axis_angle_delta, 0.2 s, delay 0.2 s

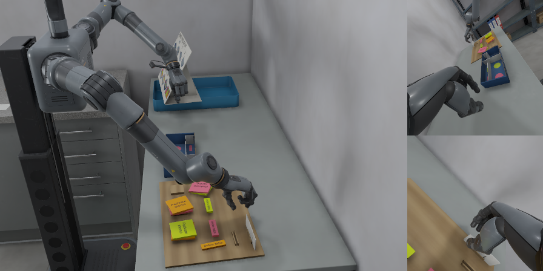R 637 -477 94, 11 3 -99, 96 24 11, 26, tips 17 25 123, 25 68 125, 6 68 125, -13 40 67. L 464 232 171, 4 -8 -100, -38 92 -9, 10, tips 17 -28 124, 25 -65 125, 6 -44 75, -13 -40 67. Base. Camera 454 -1511 909, 6 88 -47, 100 -9 -3

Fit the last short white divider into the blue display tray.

right position: 2.5 -5.2 -1.1; rotation: -0.02 -0.02 -1.00 9.8; gripper: 2.6; thumb: 0.0 0.0 0.0; index: 0.0 0.0 0.0; middle: 0.0 0.0 0.0; ring: 0.0 0.0 0.0
left gripper: 1.0; thumb: 0.0 0.0 0.0; index: 0.0 0.0 0.0; middle: 0.0 0.0 0.1; ring: 0.0 -0.1 0.0
